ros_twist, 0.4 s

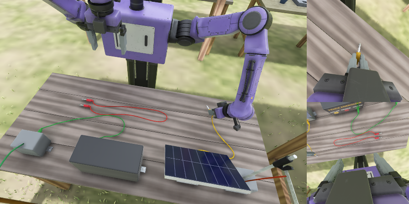R 357 -31 422, 0 0 -100, 0 -100 0, 94. L 291 464 58, -46 -27 -84, -51 86 0, 12. Base. Camera 823 177 772, -60 -4 -80, -16 99 6

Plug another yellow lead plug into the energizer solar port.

right_twist: {linear: {x: 0.000, y: 0.000, z: 0.000}, angular: {x: 0.00, y: 0.00, z: 0.00}}
right_gripper: {position: 0.094}
left_twist: {linear: {x: 0.046, y: -0.108, z: 0.010}, angular: {x: 0.00, y: 0.02, z: 0.72}}
left_gripper: {position: 0.000}
cmd_vel: {linear: {x: 0.000, y: 0.000}, angular: {z: 0.000}}
